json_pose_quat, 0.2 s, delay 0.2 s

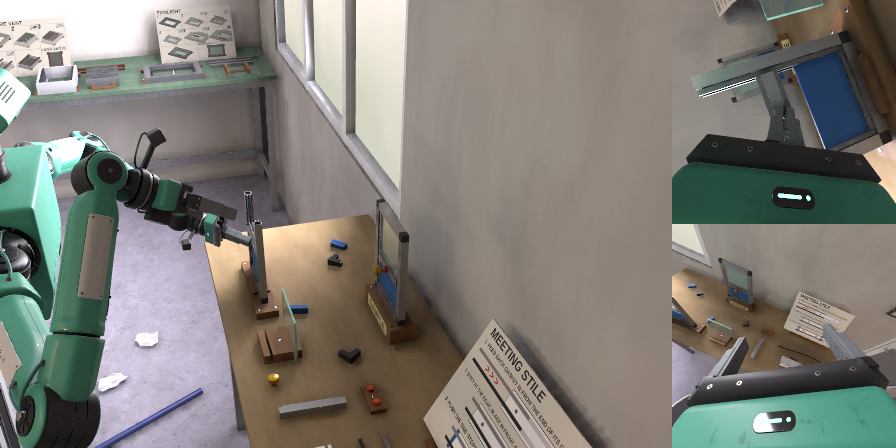R 472 -368 635, 83 17 -54, 41 -84 36, 110. L 605 275 181, 83 -49 -27, 1 49 -87, 4. Base. Camera 390 -1505 1253, 23 84 -50, 96 -27 -1
{"right": {"position": [0.472, -0.368, 0.635], "rotation": [0.057, 0.831, 0.278, 0.478], "gripper": 0.110}, "left": {"position": [0.605, 0.275, 0.181], "rotation": [0.407, -0.234, 0.762, -0.446], "gripper": 0.004}, "base": [0.000, 0.000, 0.000]}

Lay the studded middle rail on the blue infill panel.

{"right": {"rotation": [0.057, 0.831, 0.278, 0.479]}, "left": {"position": [0.604, 0.275, 0.162], "rotation": [0.408, -0.235, 0.762, -0.445], "gripper": 0.000}}
